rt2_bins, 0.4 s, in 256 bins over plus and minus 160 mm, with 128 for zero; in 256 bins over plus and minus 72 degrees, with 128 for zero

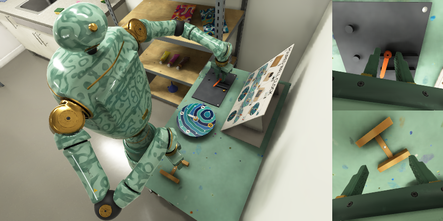R 354 -156 99, -1 -1 -100, -87 50 1, 80. L 422 411 33, 0 0 -100, 92 -38 1, 29. Base. Camera 571 -381 903, -35 46 -82, 91 38 -18

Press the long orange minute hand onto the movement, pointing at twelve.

0 128 128 128 128 128 128 69 128 128 127 128 128 128 255 128 128 128
